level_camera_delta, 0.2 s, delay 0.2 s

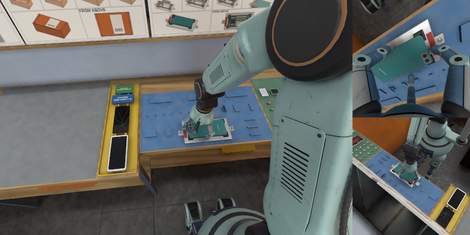R 97 627 342, -1 100 1, -61 -1 80, 94, tips 0 -55 146, 48 28 147, -48 28 147. Base. Camera 1488, 0 85 53, 100 0 0

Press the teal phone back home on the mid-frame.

R519492511500500499501t500500500i500500500m500500500
